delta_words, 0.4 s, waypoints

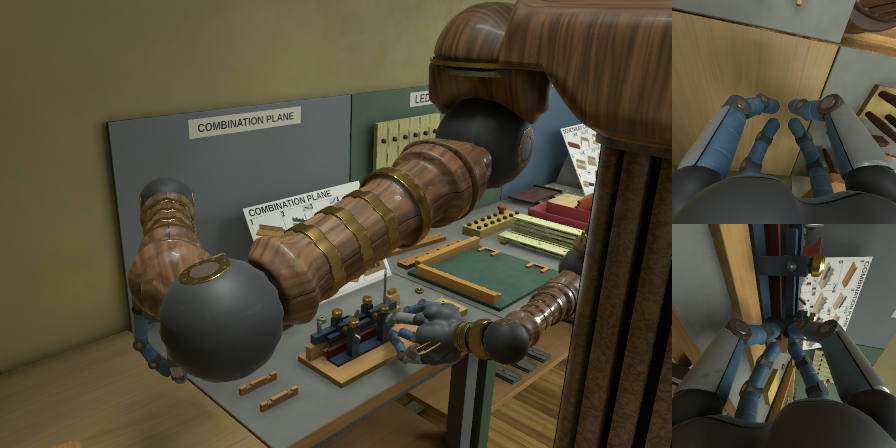R 145 657 1170, -61 32 73, 39 -67 62, 24, tips 0 -21 179, 22 0 179, 0 22 179, -22 0 179. L -251 558 865, 0 100 0, 99 0 13, 25, tips 0 22 179, 23 0 179, 0 -23 179, -22 0 179. Base. Camera 728, 0 33 94, 100 -1 0

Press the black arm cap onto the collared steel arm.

R right 2 down 1 near 2 tipaway 0 close 1t500499499i500500500m500499500r499501499 L right 0 open 1t500500500i500500500m500500500r500500500 B500501500
